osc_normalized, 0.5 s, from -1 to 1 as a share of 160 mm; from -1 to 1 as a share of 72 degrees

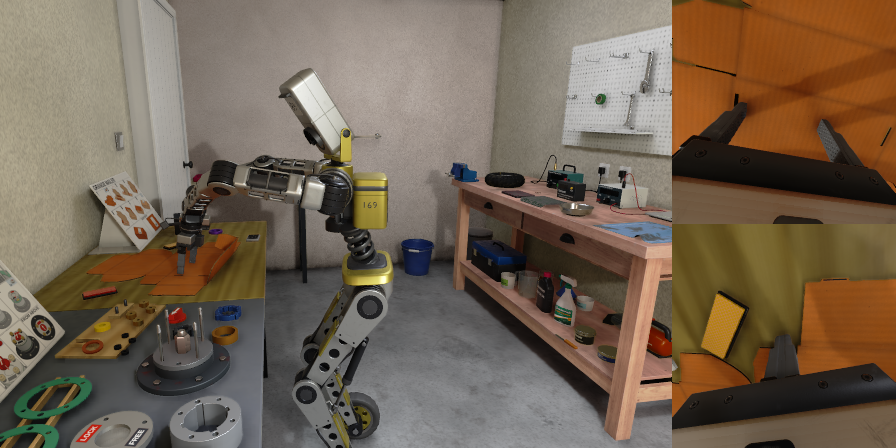R 611 -197 14, 13 -9 -99, -97 -21 -11, 0. L 552 45 16, 19 0 -98, 1 -100 0, 99. Base. Camera -23 1437 514, 4 -97 -24, -100 -4 -1

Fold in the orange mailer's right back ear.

[-0.026, 0.006, 0.012, 0.046, -0.223, -0.198, 1.00, -0.004, -0.004, 0.000, 0.000, 0.000, 0.000, -0.82, 0.000, 0.000, 0.000]
